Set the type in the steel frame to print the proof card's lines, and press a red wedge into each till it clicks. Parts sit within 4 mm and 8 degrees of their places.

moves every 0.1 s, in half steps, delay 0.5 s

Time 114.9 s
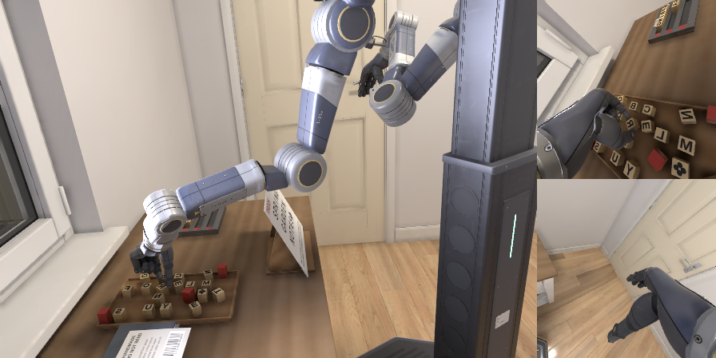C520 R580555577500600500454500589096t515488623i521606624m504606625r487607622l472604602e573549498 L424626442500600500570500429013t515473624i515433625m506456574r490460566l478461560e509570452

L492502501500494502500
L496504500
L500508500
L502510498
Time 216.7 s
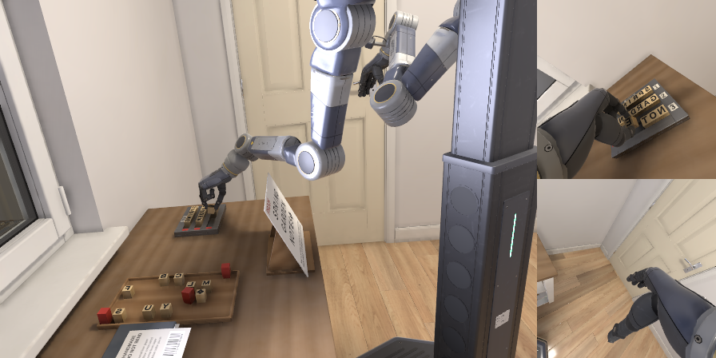C520 R580555576500600500454500589096t515488623i521606624m504606625r487607622l472604602e574549498 L440624535484599501599516497006t515467624i516437625m506455563r490458556l478458551e522572470

L502508502
L502508502
L502508502
L502506500
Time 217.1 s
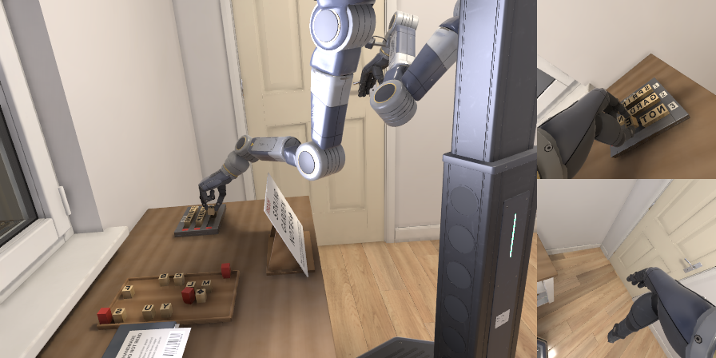C520 R580555577500600500454500589096t515488623i521606624m504606625r487607622l472604602e574549498 L440625535484599501599516498006t515467624i516437625m506455563r490458556l478458551e522572470

L504504500
L506500499500500498500
L504502500499500492500
L496504500501500484500
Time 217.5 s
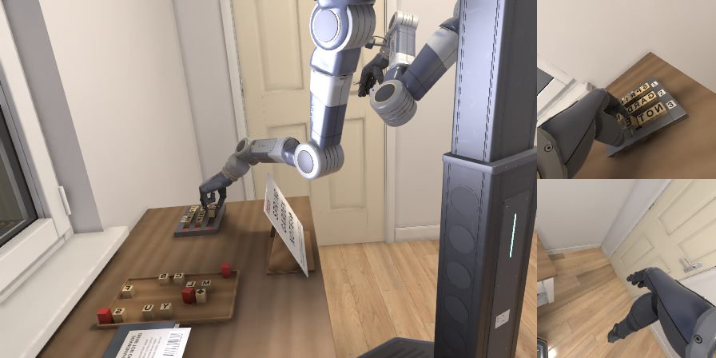C520 R580555577500600500454500589096t515488623i521606624m504606625r487607622l472604602e574549498 L439627535484599501599516498006t515467624i516437625m506455563r490458556l478458551e522572471

L492506499500500480500
L492506501500500480500
L496504504499500488500
L499502506500500496500
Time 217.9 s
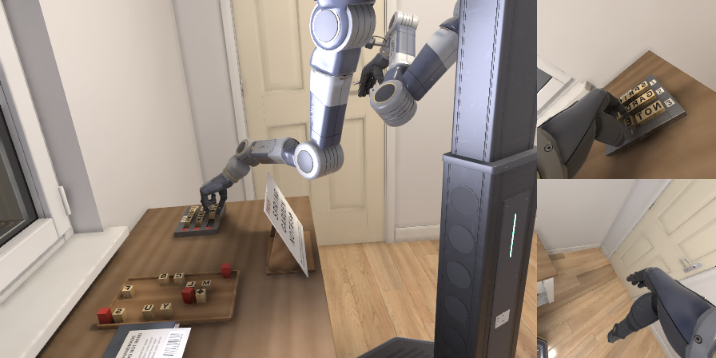C520 R580555577500600500454500589096t515488623i521606624m504606625r487607622l472604602e574549498 L440628535485599500599515498006t515467624i516437625m506455563r490458556l478458551e522572471

L501502506
hold
hold
L500500500500500500500
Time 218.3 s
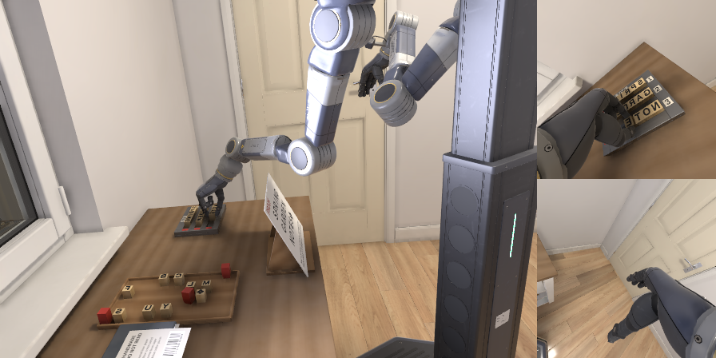C520 R580555577500600500454500589096t515488623i521606624m504606625r487607622l472604602e574549498 L439630536499600500600501498006t515468624i516438625m506455563r490458556l478458551e518570475

hold
hold
hold
Lt502487496i502512496r500499499
Lt501494498i501506498
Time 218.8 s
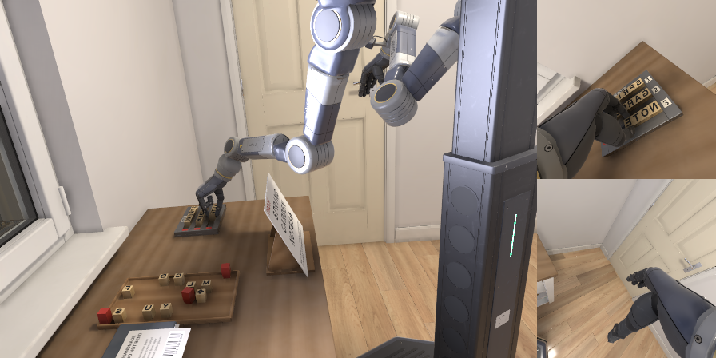C520 R580555576500600500454500589096t515488623i521606624m504606625r487607622l472604602e574549498 L439630536500600500600500498006t515468624i516438625m506455563r490458556l478458551e517569476

Lt500501500i500499500r500501500
Lt500501500i500498500r500501500
Lt500502500i500497500
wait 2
L502488498500498502500t501501500i500497501
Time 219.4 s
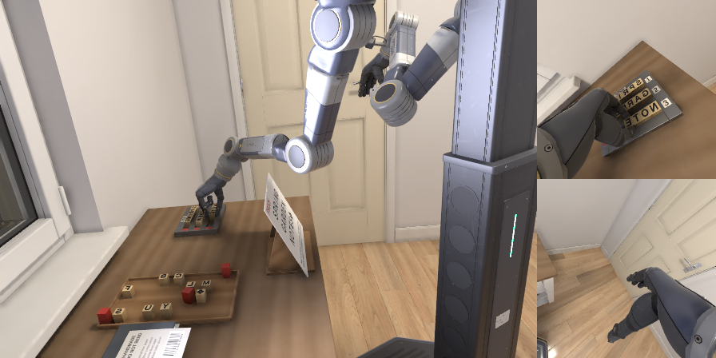C520 R580555577500600500454500589096t515488623i521606624m504606625r487607622l472604602e573549498 L439630536501600500600499498006t515468624i516438625m506455562r490457556l478458551e516569476

L502468498500496502500i500496501
L494454476500486502500t500502500i500499500m500500501r500500501
L484448441500472502500m500501505r500500503l500502504
L476460410500462502500i499500500m500502507r500501503l500501503
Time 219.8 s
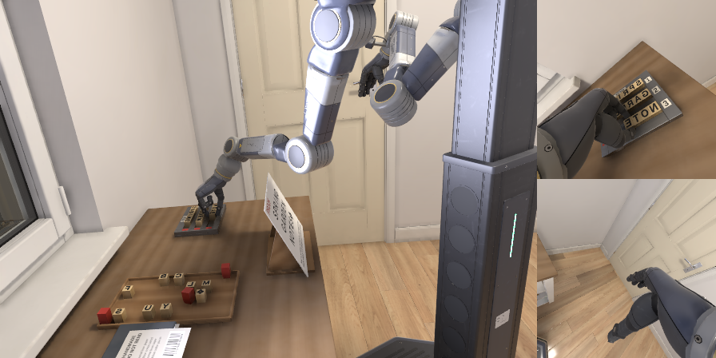C520 R580555577500600500454500589096t515488623i521606624m504606625r487607622l472604602e573549498 L439630537500600500600500498009t514470624i516437624m506455563r490458556l478458551e516569476

L470480392500456502500m500501507r500501506l500501506
L465494383500454502500l501501504
L465500381500456502500t500501500m500499504l501501504
L465498383500456502500i500499500m500500502r500500502
